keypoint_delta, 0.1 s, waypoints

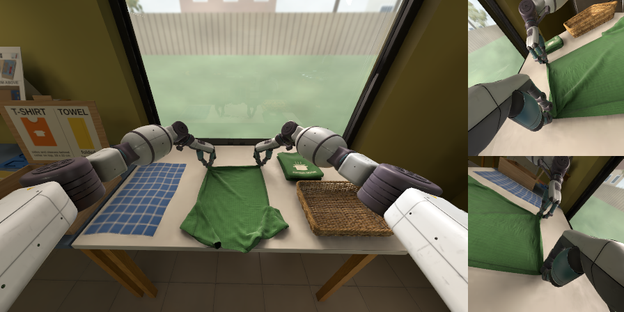R 152 550 713, -8 100 2, -95 -8 31, 0, tips 16 49 153, 26 59 153, 7 60 155. L -145 551 704, 7 100 0, -96 7 -29, 0, tips 23 -49 153, 39 -61 155, 6 -61 154. Base. Head 0 35. Camera 581, 0 57 82, 100 0 0

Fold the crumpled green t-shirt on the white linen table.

R497501520505500502505500502t508526490i503484493m500492495 L501500518498501502498501502t502477490i491517492m500508496 B499501500 E497500
